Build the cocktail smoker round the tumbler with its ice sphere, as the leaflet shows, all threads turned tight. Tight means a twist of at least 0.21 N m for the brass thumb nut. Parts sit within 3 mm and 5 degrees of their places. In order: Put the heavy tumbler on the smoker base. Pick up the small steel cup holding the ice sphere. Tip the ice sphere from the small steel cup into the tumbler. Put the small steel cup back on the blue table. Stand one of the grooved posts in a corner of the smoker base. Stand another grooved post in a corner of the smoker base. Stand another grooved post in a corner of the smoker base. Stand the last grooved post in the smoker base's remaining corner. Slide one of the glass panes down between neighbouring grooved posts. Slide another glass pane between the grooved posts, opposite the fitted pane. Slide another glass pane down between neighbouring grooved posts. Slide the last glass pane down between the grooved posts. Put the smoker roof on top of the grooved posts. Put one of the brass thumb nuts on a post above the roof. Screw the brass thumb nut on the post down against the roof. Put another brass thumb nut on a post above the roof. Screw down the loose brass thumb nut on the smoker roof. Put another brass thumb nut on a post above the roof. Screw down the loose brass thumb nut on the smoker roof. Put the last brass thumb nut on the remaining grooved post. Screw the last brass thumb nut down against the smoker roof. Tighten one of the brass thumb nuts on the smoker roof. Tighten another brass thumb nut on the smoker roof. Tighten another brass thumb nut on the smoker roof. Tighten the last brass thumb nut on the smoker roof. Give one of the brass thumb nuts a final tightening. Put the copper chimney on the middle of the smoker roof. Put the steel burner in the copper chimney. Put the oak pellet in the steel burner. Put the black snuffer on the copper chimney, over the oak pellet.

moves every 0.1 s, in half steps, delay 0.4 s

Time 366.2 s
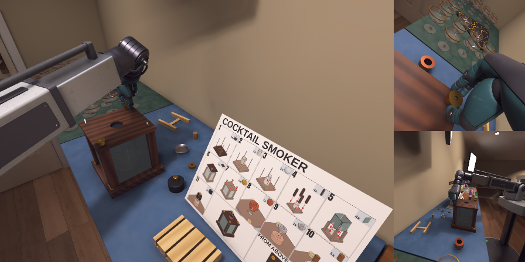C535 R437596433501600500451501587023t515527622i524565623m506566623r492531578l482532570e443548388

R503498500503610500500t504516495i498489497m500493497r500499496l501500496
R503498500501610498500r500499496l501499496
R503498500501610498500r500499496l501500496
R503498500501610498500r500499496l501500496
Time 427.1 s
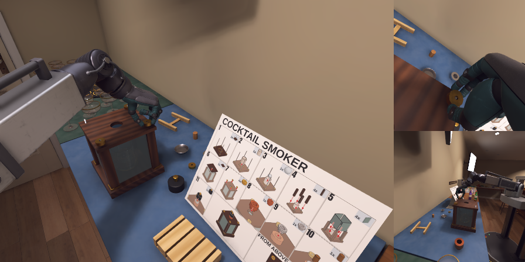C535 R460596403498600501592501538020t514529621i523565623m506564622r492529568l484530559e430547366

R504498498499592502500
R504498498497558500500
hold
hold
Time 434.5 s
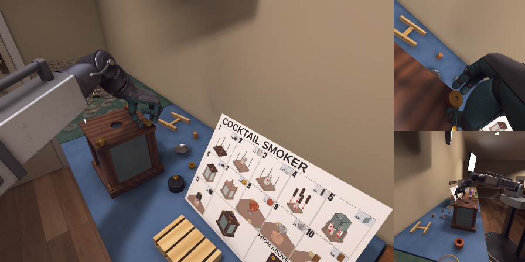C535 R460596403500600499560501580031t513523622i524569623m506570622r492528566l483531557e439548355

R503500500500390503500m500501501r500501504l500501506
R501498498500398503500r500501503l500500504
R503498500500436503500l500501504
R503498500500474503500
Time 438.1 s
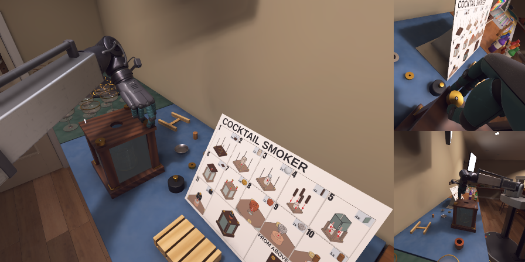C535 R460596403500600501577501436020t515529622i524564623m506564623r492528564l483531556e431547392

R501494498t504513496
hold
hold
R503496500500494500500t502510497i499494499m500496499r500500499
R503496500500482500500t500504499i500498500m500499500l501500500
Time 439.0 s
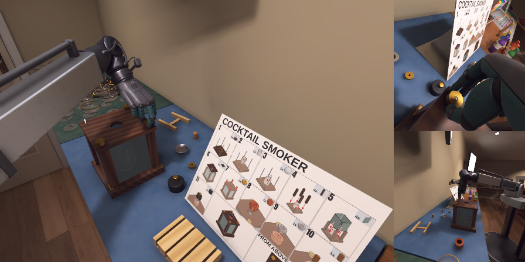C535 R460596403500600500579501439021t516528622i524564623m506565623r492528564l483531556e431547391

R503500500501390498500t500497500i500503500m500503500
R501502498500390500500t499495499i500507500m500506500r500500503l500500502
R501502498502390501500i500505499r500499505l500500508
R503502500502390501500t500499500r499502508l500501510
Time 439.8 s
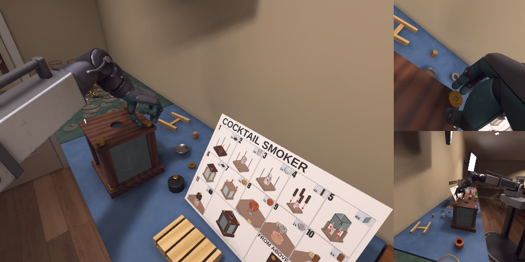C535 R460596403500600498568501574034t515522622i524571623m506571623r492528568l482531561e438547355

R503500500500390503500r500501502
R503500500500396503500r500501502l500501502
R502500501500434503500
hold
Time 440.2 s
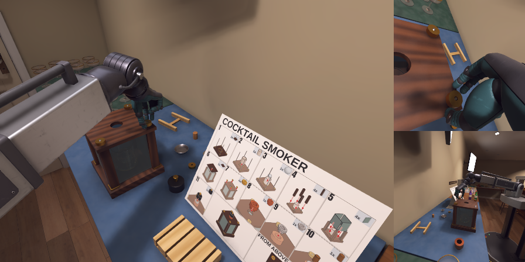C535 R460596403502600499493501600034t515523622i524572623m506572623r492530575l482531567e457547354

R501500498499496504500l500501501
hold
hold
R501500498500500500500
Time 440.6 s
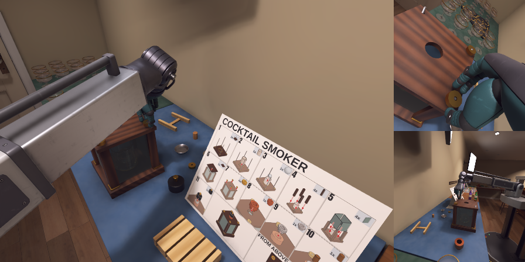C535 R460596403502600500438501579034t515523622i524572623m506572623r492531578l482532570e467547361

hold
Rt500504500i500495500m500497500
Rt500506500i500493500m500495500
Ri500493500
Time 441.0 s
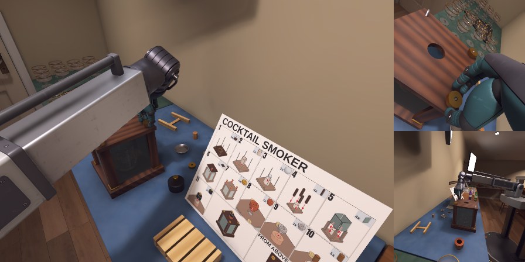C535 R460596403500600500438500579034t515523622i524572623m506572623r492531578l482532570e468547361

R503500500t500505500m500495500
Rt500502499i500497499m501500500
R502500501t500508497i499495499m500498499r500500498l501500499
R502500501500522500500t501514495i499492498m500496498r500499496l501499496
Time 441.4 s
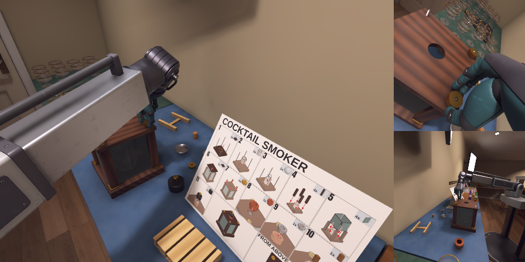C535 R460596403500600500438500578026t515526622i524567623m506568623r492531578l482532570e468547361

R503500500500562500500t501517494i498491498m499494497l502499496
R503500500500588500500t502518494i498491498m499494498r500499496l502499496
R502500501500596500500i498491498r500499496l502500496
R504498501500598500500m500494498r500499496l501499496
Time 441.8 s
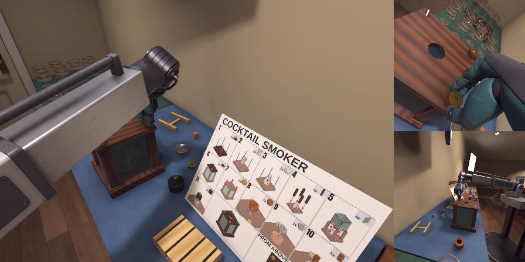C535 R460596403500600500440500580023t515527622i524564623m507566622r492531578l482532570e467547360

R504498501501598498500r500499496l501499496
R504500501501600498500i498490498r500499496l500499496
R503498500501600498500
R503498500501598498500t504517494r500499496l500500498
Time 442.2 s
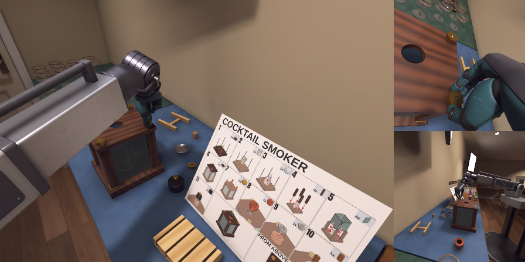C535 R460596403500600499499501600020t514529621i524564623m505565622r492530573l484531564e452547353

R504498498501598498500r500499496l501501498
R504498498498598499500
R504498498497598500500
R504498498500598500500t503517495i499491498r500500497l500500499
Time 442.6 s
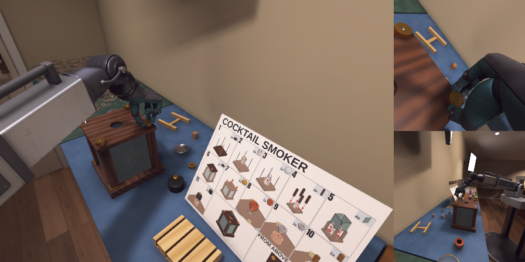C535 R460596403499600500567501575020t514529621i524563623m506565622r492529569l483530560e436548357

R504498498500598500500
R502498497499600502500
R501498498499600502500
R501498498497576500500t503515495i498492498m500496499r500501498
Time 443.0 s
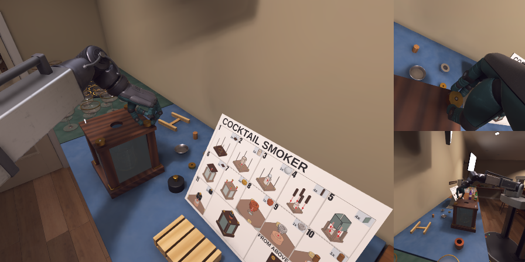C535 R460596403499600501599501512020t515529621i524563623m506565622r492528566l484531557e428547373

R501498498497534500500t503514495i498493498
Rt504513496m500497499
hold
Rt503515495i498490498m500495498
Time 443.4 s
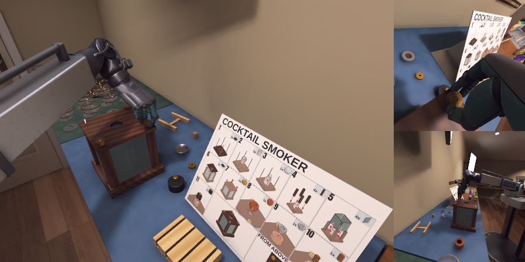C535 R460596403500600502582501443020t514529622i524563623m506564622r492528565l483531556e431547391

R504498498500498500500t501508498i499495499m500498499
R503498500500492500500t499500500i500499500m500501500r500499500
R503498500500466500500i500501500r500499500
R503498500500426500500t500499500i500501500m500501500r500500499
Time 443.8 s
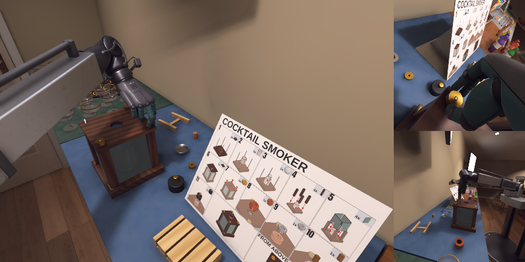C535 R460596403500600501577500436021t516529622i524564623m506565622r493529564l483531556e431547392

R501500498500400500500i500501500m500501500r500501500
R501500498500392500500t500499500i500502500m500502500
R503500500500390500500t500495499i500505500m500505500l500500501
R503500500500388500500i500506500r499501506l499500505
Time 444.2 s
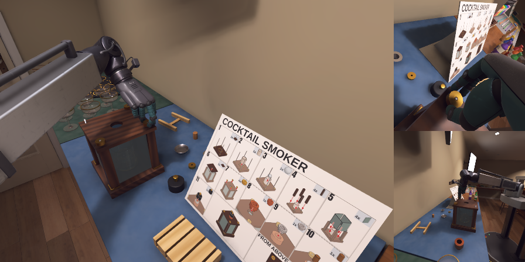C535 R460596403500600500588500452024t515527622i524565623m506566622r493528565l483531556e429547386

R503500500503388500500t500497500m500504501r499501507l500499507
R502500501503388500500r499501505l499501507
R502500501502390501500t500501501r500501503l500501504
R502500501502392501500t500501500r500501503l500501503
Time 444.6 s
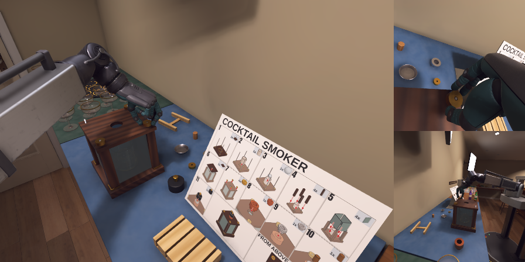C535 R460596403499600499596501530029t515524622i524568623m506569622r493529565l483531557e431547365

R503500500502390501500
R503500500502390501500r499501503l500501502
R503498500502390501500r499501503l500501502
R502498501500388503500l500501502
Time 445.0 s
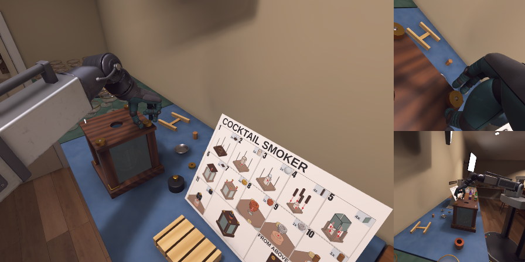C535 R460596403500600498543502590034t515522622i524572623m506572623r492530572l482531564e445548353

R502498501500414503500r500500502l500501502
R503498500500458503500r500500502l500501502
R503500500500488503500l500500504
R503500500
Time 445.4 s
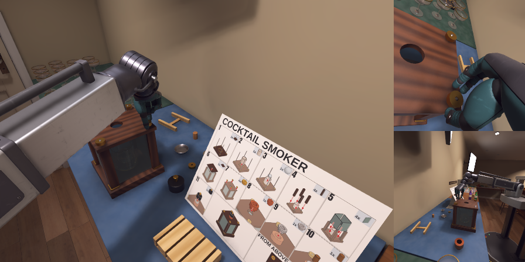C535 R460596403502600499463501593034t515523622i524572623m506572623r491531576l482532566e464547358

hold
hold
hold
R502502501
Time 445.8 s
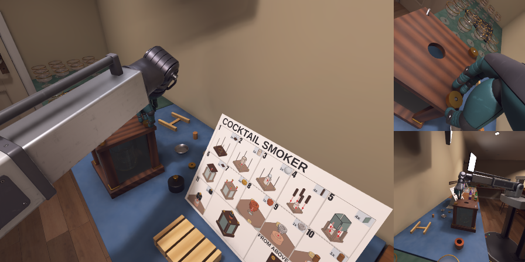C535 R460596403501600500438500578034t515523622i524572623m506572623r491531578l482532569e468547362

hold
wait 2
R501498498t500503500i499495500m500496500
Rt500505500i499493500m500495500
Ri500493500m500495500
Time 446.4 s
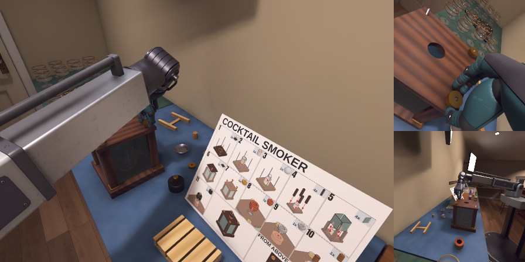C535 R460596403501600500438500578034t515523622i524572623m506572623r491531579l482532570e468548362

Rt500501500i500495500m500495500
Rt500504499i500497499m500499499r500500498l501500500
R503500500500508500500t501510497i499495499m500497498r500499496l501500497
R503500500500542500500t501515495i499493498m500495497l502499496
R503500500500578500500t501512497i499494499m500496499r500499496
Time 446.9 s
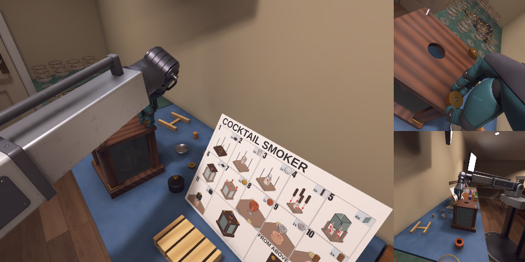C535 R460596403501600500438500578025t515526622i524565623m506566623r491531579l482532570e468547362

R503500500500594500500t501513496i499492498m500496499r500499496l502499496
R503500500502598501500t502514496i499491498m500495499r500499496l501499496
R502500501503598500500t503516495i498490498m500494498r500499496l501499496
R503500500501598498500r500499496l501499496
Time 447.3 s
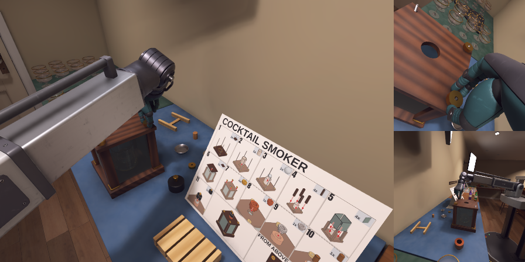C535 R460596403500600499464501593021t515528621i524564623m506564621r491531576l483531567e462548357

R503500500500598500500t504517495i498490498m500493498r500499496
R503500500500600500500r500499496l500500498
R503498500501598498500r500499496l500501498
R503498500500598497500
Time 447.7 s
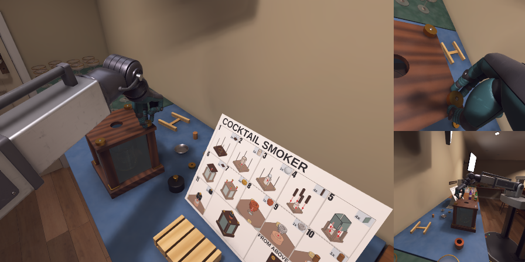C535 R460596403499600499535501594020t514528621i524563623m506564622r491529572l484530562e445548353

R503500500498598499500t503515495i499492498r500500496l500501499
R503500500500598500500t503514496m500495498r500500496l500501499
R501498498500598500500t503513496i499493498
R501498498499600502500t503512496r500500497
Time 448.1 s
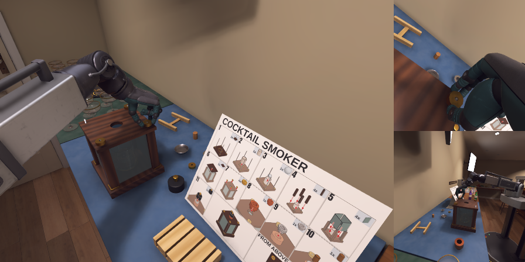C535 R460596403499600500589501546020t515528622i524563623m506564622r492528568l483530558e431548362

R500498500499600502500t503511497i498494499
R500498500497594500500m499495498r500501497
R500498500497558500500
Rt503511497i499493498
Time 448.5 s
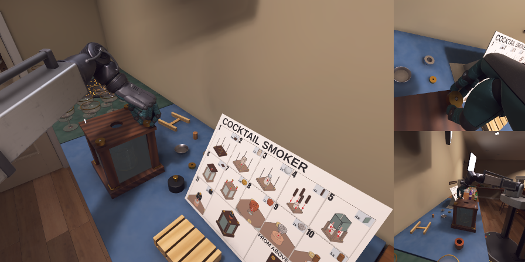C535 R460596403499600502597501475020t515528622i525563623m506564622r492528565l483531557e428547380

hold
Rt503512497i498491498
R503498500t502509497i498493498m500495498r500500499
R503498500499494502500t500503499i499497499m500498499l501500500
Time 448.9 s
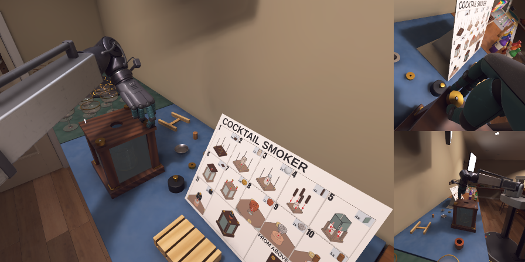C535 R460596403500600501577501436021t515528622i524564623m505564622r492529564l483531556e431547392

R503498500499482502500t500499500i501500500m500501500r499500500l501500500
R503498500500448500500i501501500r499500500l499500500
R503500500500412500500t500499500i500501500m500501500r500500499l500500501
R503500500500394500500t500499500i500501500m500501500r500500499
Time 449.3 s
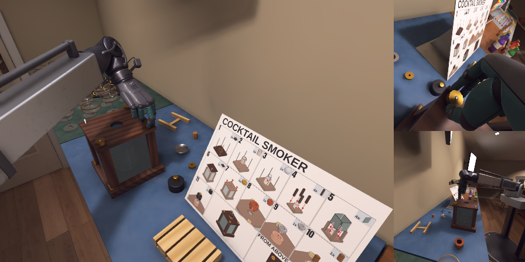C535 R460596403500600500578500437021t516528622i524565623m505564622r492529564l483531556e431547392

R503498500501390498500t499497500i500503500m500503500l501500500
R503498500501390498500t499495500i500506500m500505500r500500503l500500502
R501500498502390501500l500499506
R503500500502390501500t500498500m501503500r500501509l500500510
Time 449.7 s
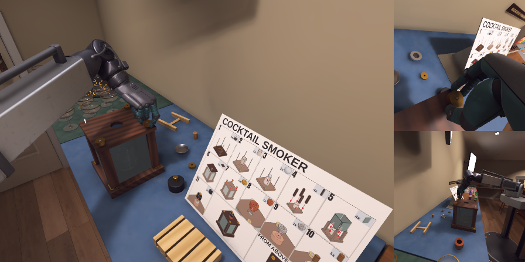C535 R460596403499600499599501489024t516527622i524566623m505566622r492529564l482531556e428547378

R503500500503390500500i499501500l500501510
R503500500503388500500
R504500498502388501500r499501503l500501505
R504500498502392501500r499501503
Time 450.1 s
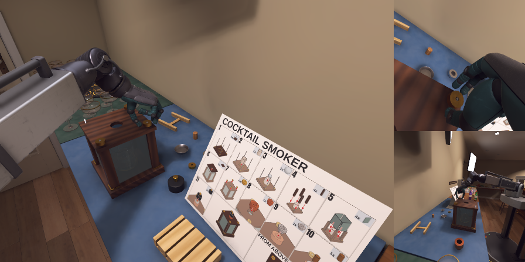C535 R460596403499600499576501565034t515523622i524572623m506571622r492529569l482530561e435548359

R503500500500392503500
R503500500499390502500r500501502l500501502
R503500500500396503500
R503498500500434503500
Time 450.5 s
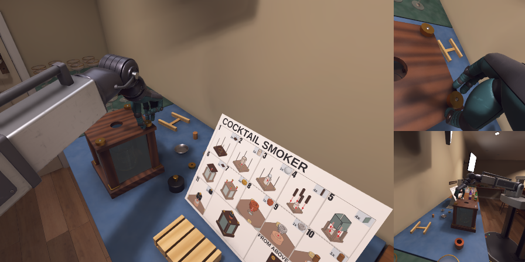C535 R460596403501600499503501600034t515523622i523572623m506572623r491530576l482531568e452548353

R504498498500476503500
hold
hold
Rt499502500i500498500m500499500
